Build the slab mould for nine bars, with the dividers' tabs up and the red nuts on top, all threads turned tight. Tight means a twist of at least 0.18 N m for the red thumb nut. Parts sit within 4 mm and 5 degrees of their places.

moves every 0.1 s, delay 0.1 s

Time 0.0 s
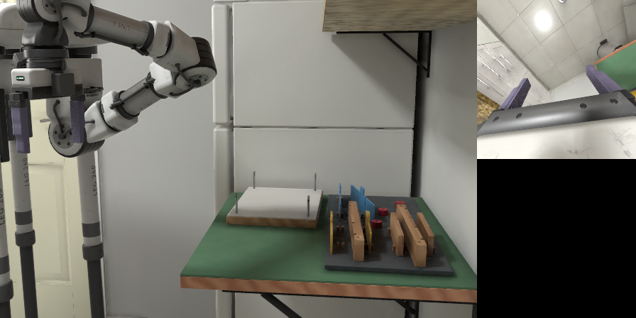C511 R422540489499600500548501588110e477507557

hold
R500502500
R500508500e500508500
R500516500e500517500
R501523500e500522500
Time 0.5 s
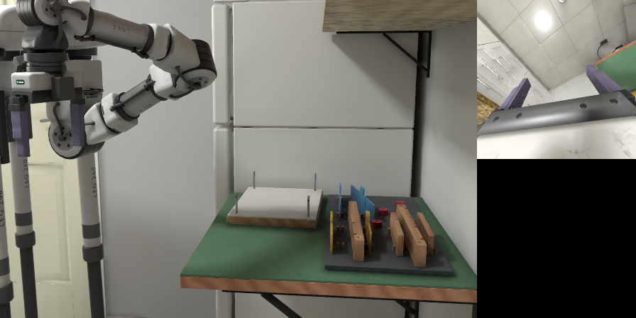C511 R422544490499600500548501588110e477510557

R500527500e501524500
R500526500e501523500
R500521500e500521500
R500519500e500520500
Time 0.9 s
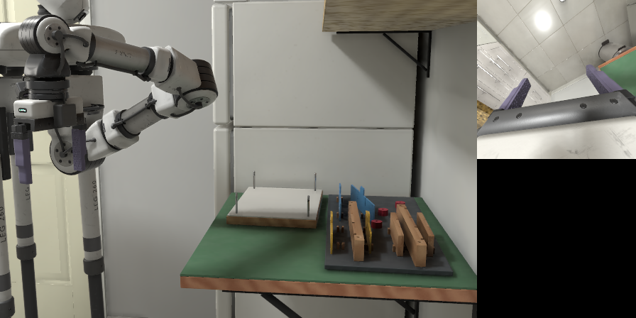C511 R422553489499600500548501588110e478518557

R500519500e500520500
R500520500e500520500
R500520500e500520500
R500516500e499518500
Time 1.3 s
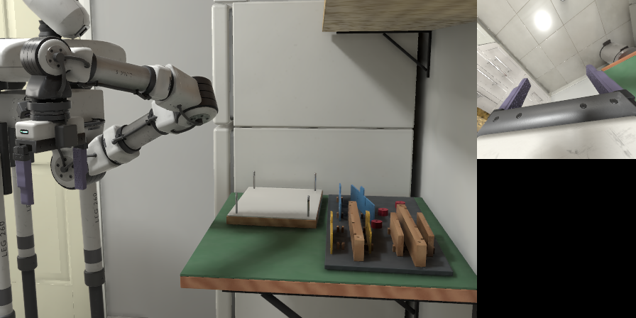C511 R422562490499600500548501588110e478527557

R500508500e498512500
R500502500
hold
hold
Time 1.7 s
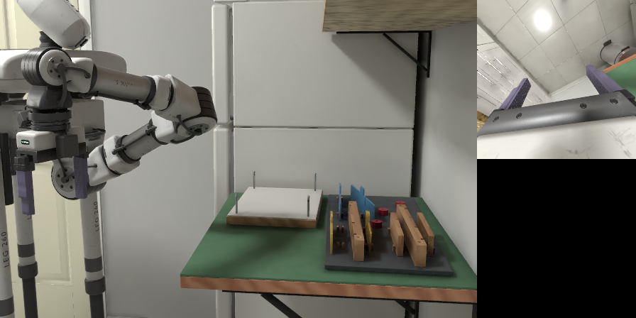C511 R422565489499600500548501588110e477532557

hold
hold
B503500505
B512500517
B524500533
